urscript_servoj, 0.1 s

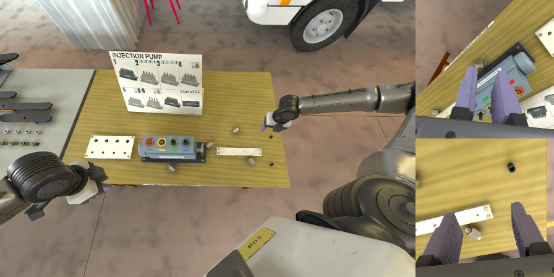R joints 76 88 -117 120 67 -56 -98, 297 -464 137, 0 1 -100, -68 -73 -1, 59. L joints 103 49 -111 124 90 -76 -17, 424 204 319, 0 0 -100, 100 -2 0, 20. Torso joints 447. Base. Camera 207 -33 791, 31 -22 -93, -57 -82 0
servoj([1.3350, 1.5434, -2.0403, 2.0958, 1.1649, -0.9725, -1.7175]) # right
rq_move(95) # right
servoj([1.7952, 0.8548, -1.9459, 2.1663, 1.5757, -1.3196, -0.3044]) # left
rq_move(201) # left
set_torso([0.447])
set_base([0.000, 0.000, 0.0000])

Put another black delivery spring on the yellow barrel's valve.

servoj([1.2546, 1.5339, -2.0834, 1.9791, 1.1508, -0.8277, -1.7833]) # right
